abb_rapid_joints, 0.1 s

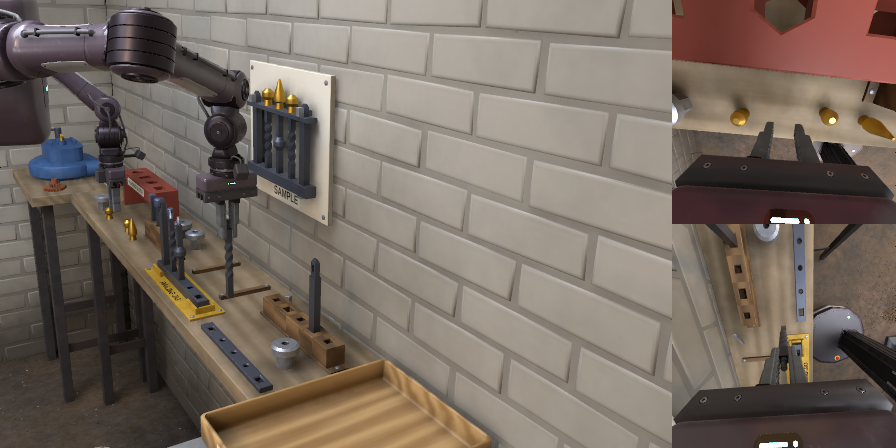R joints 99 50 -114 107 -71 1 46, 448 -228 1019, 0 1 -100, -99 -17 0, 12. L joints 87 93 -130 100 -48 -6 -75, 282 500 879, -1 0 -100, 18 -98 0, 29. Torso joints 869. Base. Camera 159 -1477 1458, 37 88 -31, 93 -38 3
T_ROB_R: MoveAbsJ [98.9,50.0,-114.3,107.2,-71.4,0.7,46.1], vmax, fine, tool0;
T_ROB_R: g_MoveTo 11.6;
T_ROB_L: MoveAbsJ [87.1,92.7,-129.8,99.6,-47.9,-6.4,-75.1], vmax, fine, tool0;
T_ROB_L: g_MoveTo 28.9;
Set_torso [868.9];
Set_base [0.0,0.0,0.0];

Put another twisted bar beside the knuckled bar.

T_ROB_R: MoveAbsJ [96.2,44.3,-111.9,110.6,-71.5,-1.5,55.2], vmax, fine, tool0;
T_ROB_R: g_MoveTo 0.0;
T_ROB_L: MoveAbsJ [87.1,92.7,-129.8,99.6,-47.9,-6.3,-75.1], vmax, fine, tool0;
Set_base [-0.1,0.0,0.0];
